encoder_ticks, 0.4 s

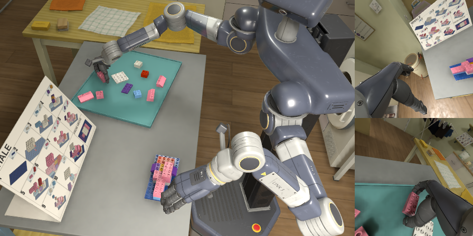R joints 35 86 -111 49 61 -66 89, 657 -404 30, 0 0 -100, 48 -88 0, 75, tips 15 1 124, 24 92 125, 6 91 125, -10 40 66, -22 39 60. L joints 89 81 -48 108 84 -97 13, 391 404 281, 0 0 -100, -100 0 0, 96, tips 15 12 123, 21 -106 124, 4 -106 125, -13 -107 122, -28 -104 102. Torso joints 548. Base. Camera 508 794 1034, -13 -66 -74, -99 13 5
2444,3027,789,2608,2745,1292,3066,75,15,1,124,24,92,125,6,91,125,-10,40,66,-22,39,60,3066,2968,1499,3282,3006,950,2194,96,15,12,123,21,-106,124,4,-106,125,-13,-107,122,-28,-104,102,548,0,0,2048

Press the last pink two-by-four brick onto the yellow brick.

2447,3028,789,2612,2744,1292,3067,58,15,11,124,24,83,125,6,83,125,-10,40,66,-21,39,59,3066,2968,1499,3282,3006,950,2194,96,15,12,123,21,-106,124,4,-106,125,-13,-107,122,-28,-104,102,548,0,0,2048
